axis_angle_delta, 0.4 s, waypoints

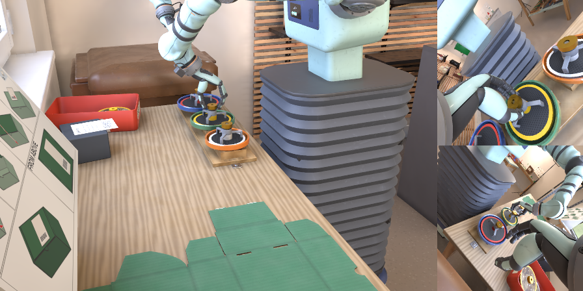R 381 -350 192, 0 0 -100, -13 99 0, 42, tips 13 12 104, 20 67 105, 5 66 105. L 342 -59 89, 0 0 -100, 100 -10 0, 30, tips 14 -18 104, 21 -60 105, 6 -60 105. Base. Camera 671 1127 529, -25 -87 -42, -96 29 -2

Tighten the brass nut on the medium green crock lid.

right position: 0.0 0.0 0.0; gripper: 4.2; thumb: 0.0 0.0 0.0; index: -0.1 0.0 -0.1; middle: 0.0 0.0 0.0
left position: 0.1 0.0 0.0; rotation: 0.00 0.00 1.00 46.3; gripper: 3.7; thumb: -0.1 0.3 0.0; index: -0.1 -0.4 0.0; middle: 0.0 -0.3 0.0
base: 0.0 0.0 0.0
